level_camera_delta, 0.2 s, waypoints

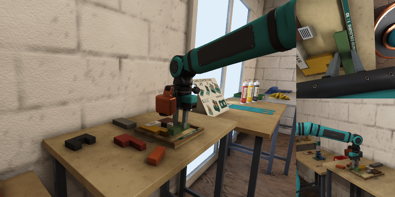R 130 215 646, 0 100 0, 74 0 -67, 28. Camera 1132, 0 17 98, 100 -3 0

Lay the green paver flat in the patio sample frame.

R500516500500500500472
